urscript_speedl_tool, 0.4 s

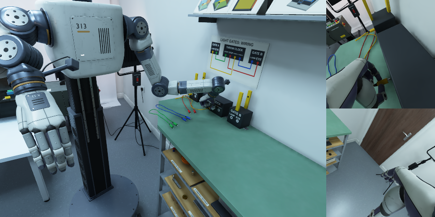R -228 284 338, 0 100 0, 67 0 -75, 96, tips 15 -12 123, 21 106 124, 4 106 125, -13 107 122, -28 104 102. L 321 515 1050, 27 96 2, 57 -15 -81, 2, tips 18 -34 106, 18 -57 108, 7 -45 62, -10 -43 56, -22 -42 50. Base. Camera 546, 2 45 90, 100 -5 0

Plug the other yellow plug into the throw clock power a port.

speedl(in_tool([0.000, 0.000, 0.000, 0.00, 0.00, 0.00]), a=5) # right
rq_move(0) # right
set_thumb([0.000, 0.000, 0.000]) # right
set_index([0.000, 0.000, 0.000]) # right
set_middle([0.000, 0.000, 0.000]) # right
set_ring([0.000, 0.000, 0.000]) # right
set_little([0.000, 0.000, 0.000]) # right
speedl(in_tool([0.010, 0.000, 0.000, 0.02, -0.01, -0.06]), a=5) # left
rq_move(255) # left
set_thumb([0.000, 0.000, 0.000]) # left
set_index([0.000, 0.000, 0.000]) # left
set_middle([0.000, 0.000, 0.000]) # left
set_ring([0.000, 0.000, 0.000]) # left
set_little([0.000, 0.000, 0.000]) # left
set_base([0.000, 0.000, 0.000])
